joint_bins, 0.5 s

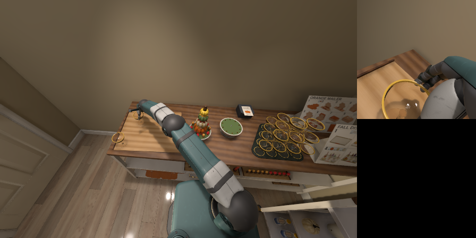R joints -43 73 45 22 28, 627 567 133, -11 29 -95, 94 35 0, 74, tips 15 4 124, 21 93 126, 4 93 125. Torso joints 671. Base. Camera 17 182 858, 63 6 -77, 10 -99 0

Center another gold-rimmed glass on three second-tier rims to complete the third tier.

146 67 200 117 128 158 128 128 128 128 128 128 128 128 128 128 128 128 128
